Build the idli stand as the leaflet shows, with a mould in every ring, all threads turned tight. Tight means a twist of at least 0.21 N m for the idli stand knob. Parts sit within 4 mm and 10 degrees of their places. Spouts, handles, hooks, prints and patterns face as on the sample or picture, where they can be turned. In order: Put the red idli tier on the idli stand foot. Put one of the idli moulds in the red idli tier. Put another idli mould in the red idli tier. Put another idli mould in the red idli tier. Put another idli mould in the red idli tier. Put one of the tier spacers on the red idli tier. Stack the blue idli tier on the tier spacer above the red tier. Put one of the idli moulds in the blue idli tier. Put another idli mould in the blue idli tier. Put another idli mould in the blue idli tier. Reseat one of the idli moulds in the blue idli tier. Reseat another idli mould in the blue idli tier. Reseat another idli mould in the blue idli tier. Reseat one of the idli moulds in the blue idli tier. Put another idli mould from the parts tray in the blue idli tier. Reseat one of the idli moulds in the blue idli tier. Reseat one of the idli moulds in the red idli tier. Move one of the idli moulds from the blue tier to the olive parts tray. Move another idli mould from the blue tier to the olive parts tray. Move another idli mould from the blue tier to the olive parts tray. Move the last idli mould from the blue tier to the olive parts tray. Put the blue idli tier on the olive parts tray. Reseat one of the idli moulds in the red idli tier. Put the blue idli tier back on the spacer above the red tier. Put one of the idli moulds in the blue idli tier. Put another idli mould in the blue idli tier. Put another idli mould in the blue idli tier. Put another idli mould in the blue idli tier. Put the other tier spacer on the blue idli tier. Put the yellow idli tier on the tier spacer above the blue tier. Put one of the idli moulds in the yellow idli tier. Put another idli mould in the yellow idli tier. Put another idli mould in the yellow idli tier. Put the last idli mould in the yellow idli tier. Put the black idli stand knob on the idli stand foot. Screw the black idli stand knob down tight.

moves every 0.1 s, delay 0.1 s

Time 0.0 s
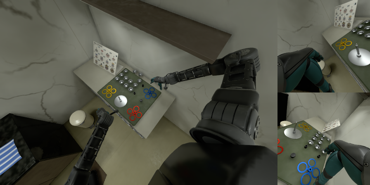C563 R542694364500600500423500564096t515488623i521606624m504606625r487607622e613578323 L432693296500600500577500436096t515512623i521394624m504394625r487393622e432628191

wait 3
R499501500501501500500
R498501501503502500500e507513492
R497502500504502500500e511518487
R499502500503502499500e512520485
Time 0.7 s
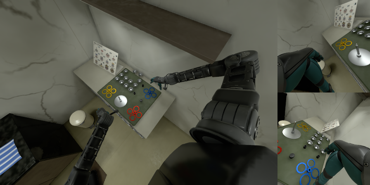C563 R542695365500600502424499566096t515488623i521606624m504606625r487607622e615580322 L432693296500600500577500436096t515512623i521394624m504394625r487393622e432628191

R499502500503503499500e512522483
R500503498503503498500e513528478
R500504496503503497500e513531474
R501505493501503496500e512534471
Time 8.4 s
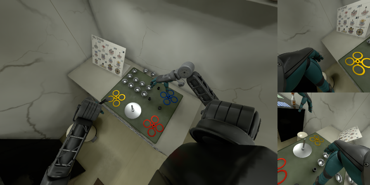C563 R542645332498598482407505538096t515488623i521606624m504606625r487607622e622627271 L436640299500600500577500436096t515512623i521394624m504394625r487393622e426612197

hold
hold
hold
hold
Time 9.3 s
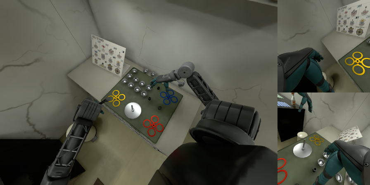C563 R537645333498598482407505537096t515488623i520606624m504598626r487603622e618627273 L432640299500600500577500436096t515512623i521394624m504394625r487393622e422612197

Rm502456455r502445453
Ri498500500m502481466r504471450
Rm501495485r501493473
Rm500498493
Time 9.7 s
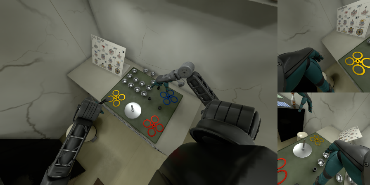C563 R537645333498598482407505537072t515488623i516605624m506544580r490541573e618627273 L432640299500600500577500436096t515512623i521394624m504394625r487393622e422612197

Rm500500495r500500495
R499503496t500510501i500490501 L497500496
R498508488t500512501i500489501 L491500489
R497515476499498500500t500514501i500486501 L482500479
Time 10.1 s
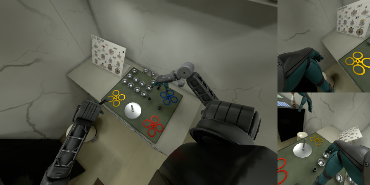C563 R537645332498598482407505537063t515493624i515599625m506544574r490540566e618627272 L431640298500600500577500436096t515512623i521394624m504394625r487393622e422612197

R496522466497495501500t500512500i500487500 L475500469
R495527460495493502500t500513500i500487500 L470500464
R495530457495491502500t500513500i500488500 L469500463
R494530455494490502500t500512500i500489500 L472500466e489493460
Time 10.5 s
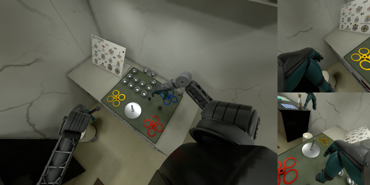C563 R535654318498597477405505530039t515509624i516583625m506544574r490540566e619626262 L421640286500600501577500436096t515512623i521394624m504394625r487393622e418612185

R494531455493489502500t500509500i500495500 L478500473e491492468
R494530456493488502500t500502500i500495500 L485500482
R495530458494488502500t500502500 L493500492
R495528460494489502500
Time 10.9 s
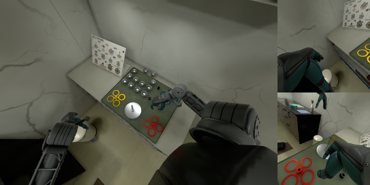C563 R533666300499595469401504515026t515518624i516574625m506544574r490540566e621624252 L413640276500600501577500436096t515512623i521394624m504394625r487393622e414609172

R495528464494491502500t501511498i501489498m500500498r500500498
R496528469495492502500t500503500i500497500m500499500r500500501
R496527474495493501500t500499500i499502500m500500501r500500501
R497527478496493501500r500500501e495504497
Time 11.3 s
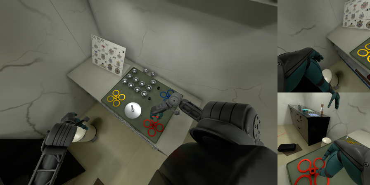C563 R531678286501592462400502502016t516524624i516568625m506543573r490540566e621622248 L413640276500600500577500437096t515512623i521394624m504394625r487393622e414609171

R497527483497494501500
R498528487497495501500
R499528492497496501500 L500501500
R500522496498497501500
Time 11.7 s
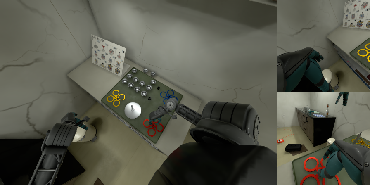C563 R531689279504590457400501494023t515521624i515573625m506544575r490540566e619624248 L413640276500600500577500437096t515512623i521394624m504394625r487393622e414609171

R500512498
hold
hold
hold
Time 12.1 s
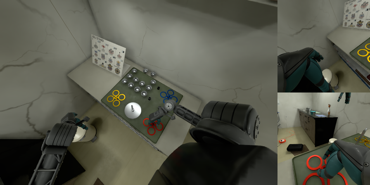C563 R531693278504590456400500492023t515521624i515573625m506544575r490540566e618626249 L413640276500600500577500437096t515512623i521394624m504394625r487393622e414609171

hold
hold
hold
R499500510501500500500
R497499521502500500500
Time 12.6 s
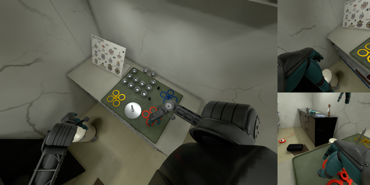C563 R531693278504590456400500492023t515521624i515573625m506544575r490540566e618626249 L413640276500600500577500437096t515512623i521394624m504394625r487393622e414609171

R496498533504500500500
R495498538506500501500
R496498538507501501500e492509518
R496498533506501500500e492508515
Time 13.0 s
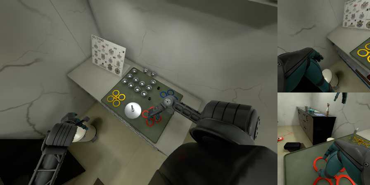C563 R529693289503592461400500492023t515521624i515573625m506544575r490540566e616628256 L413640276500600500577500437096t515512623i521394624m504394625r487393622e414609171

R498499521
hold
hold
hold
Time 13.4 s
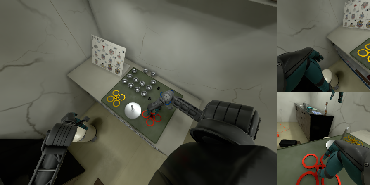C563 R528692299503594466400500493023t515521624i515573625m506544575r490540566e614631260 L413640276500600501577500437096t515512623i521394624m504394625r487393622e414609171

hold
R500508500
R500516499
R500519499
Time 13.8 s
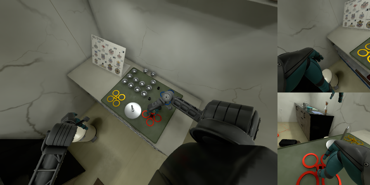C563 R528695299503594466400500493023t515521624i515573625m506544575r490540566e614631260 L413640276500600500577500437096t515512623i521394624m504394625r487393622e414609171

R500516499t500505500i500496500
R500511500
R500507500t500505500i500496500
Rt500504500i500496500
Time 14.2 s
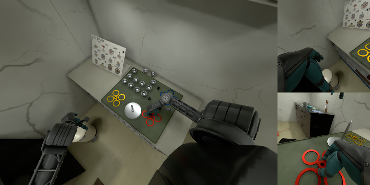C563 R528700298503594466400500493017t515524624i515570625m506544575r490540566e612632260 L413640276500600500577500437096t515512623i521394624m504394625r487393622e414609171

Rt500499500i500496500
Ri500496500
Ri500495500
hold
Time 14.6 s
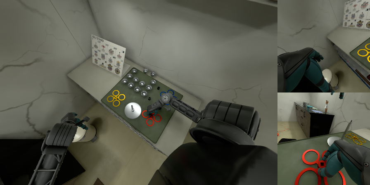C563 R528700298503594466400500493016t515524624i515566625m506544575r490540566e612632260 L413640276500600500577500437096t515512623i521394624m504394625r487393622e414609171

R501501500i500495500
Ri500495500
Ri500494500
Ri501494500
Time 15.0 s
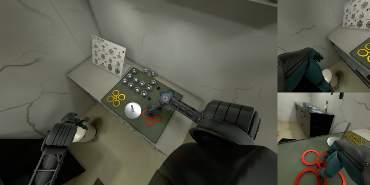C563 R528700298503594466400500493016t515522624i516562626m506544575r490540566e612632260 L413640276500600500577500437096t515512623i521394624m504394625r487393622e414609171

R500500500t500502500i500497499
R500499500t500509499i501492497m500500498r500500499
R501497500t501514497i502487495m500500497r500500497
R500492500t500510498i501492497
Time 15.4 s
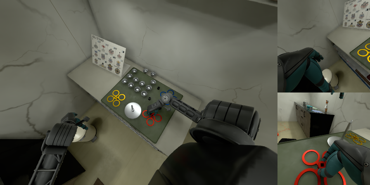C563 R528700298503594466400500493014t515523625i516560626m506544574r490540566e612632260 L413640276500600500577500437096t515512623i521394624m504394625r487393622e414609171

R500485500m500500497r500500497
R499476500500498500500m500500497r500500497
R499469501500496500500t501509498i501491497m500500497
R496464502500494500500t502511498i502489497m500500497r500500497e504497509
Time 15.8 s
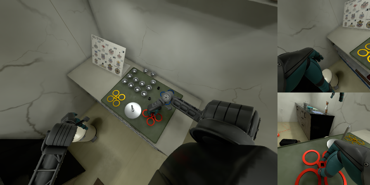C563 R528693298504594466400500491013t515524624i516560625m506544570r490540561e614631261 L413640276500600500577500437096t515512623i521394624m504394625r487393622e414609171

R494462502500494500500t502513497i502487496m500500497
R492463502500494501500t501514496i502486495m500500497r500501497
R492466503500493500500t501516496i502485494m500500497
R490469503499493500500t501518496i503483494m500500497r500501498
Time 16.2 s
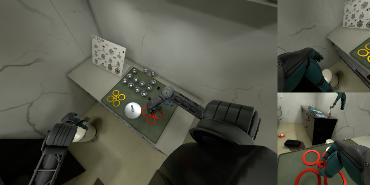C563 R526679299506594467401500483013t515524624i516560625m506544567r490541558e615630265 L413641276500600500577500437096t515512623i521394624m504394625r487393622e414610171

R486471504499493500500m500500497r500501498
R484474504500493500500
R483476505500493500500r500501499
R482480506500494500500
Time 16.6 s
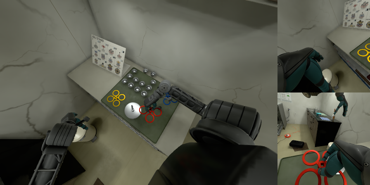C563 R521668301510594467404500473013t515525624i516560626m506545563r490542556e613631275 L413641276500600500577500437096t515512623i521394624m504394625r487393622e414610171

R480483506500494500500
R478486506500494500500
R475488507499494500500e474509525
R471491509499493500500
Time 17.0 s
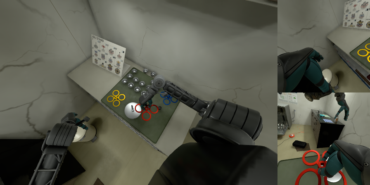C563 R513661303513594468406501465013t515525624i516560626m506544563r490543556e606633286 L413641276500600500577500437096t515512623i521394624m504394625r487393622e414610171

R466492510500493501500
R461494511500492501500
R458497512500492500500
R460500511500493500500
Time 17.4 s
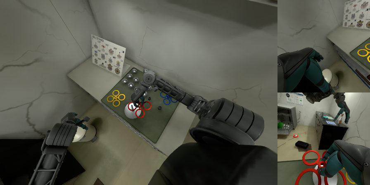C563 R499658307516594469411500455013t515525624i516560626m506544563r490543556e592636297 L413640276500600500577500437096t515512623i521394624m504394625r487393622e414609171

R467503509500494500500
R478509506500496501500
R486512504500497501500
R493509502
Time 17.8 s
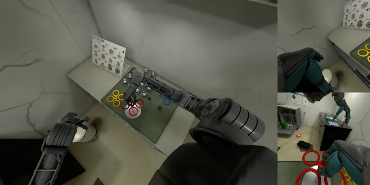C563 R487661311518594470414500448013t515525624i516560626m506544563r490543556e577636305 L413640276500600500577500437096t515512623i521394624m504394625r487393622e414609171

hold
R500500501501500500500t503517495m500501499
hold
hold
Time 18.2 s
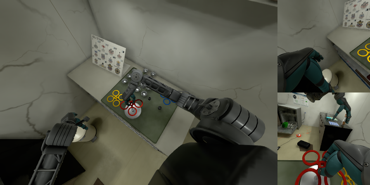C563 R486662311518594471415500447013t515525624i516560626m506545563r490543556e575636305 L413640276500600500577500437096t515512623i521394624m504394625r487393622e414609171

R500504500499500499500
R501509499498499498500
R501512499498499498500
R500512499
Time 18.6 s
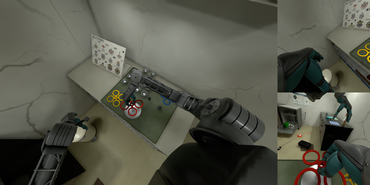C563 R486664311520593470415501447013t516525624i516560626m506545562r490543556e575636305 L413640276500600500577500437096t515512623i521394624m504394625r487393622e414609171

R500512500
R500513500
R500519500e499504493
R500527500
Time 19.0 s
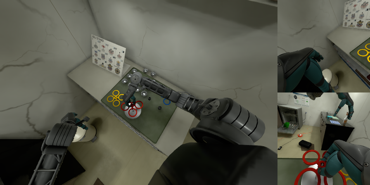C563 R486669311520593469415501447013t516525624i516560626m506545562r490543556e575637304 L413640276500600500577500437096t515512623i521394624m504394625r487393622e414609171

R500533500
R500535501
R500534500
R500531500
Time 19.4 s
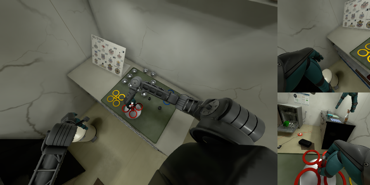C563 R486683311520593469415501447013t516525624i516560626m506545562r490543556e574639301 L413640276500600500577500437096t515512623i521394624m504394625r487393622e414609171

R500524500t501516496i503482493
R500516500t500512497i502486495
R500508500t500504499i500495499
R500504500t500499500i500501500
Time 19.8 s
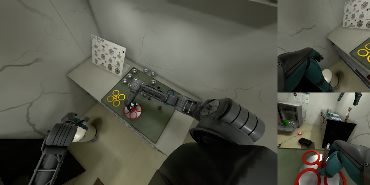C563 R486692311520593469415501447013t516524624i516560626m506545562r490543556e573640300 L413640276500600500577500437096t515512623i521394624m504394625r487393622e414609171

Rt501497500i500503500
Rt501495500i500505500
Rt500494500i500512499m500499505r500498504
Rt499498500i499509499m500498507r500499505
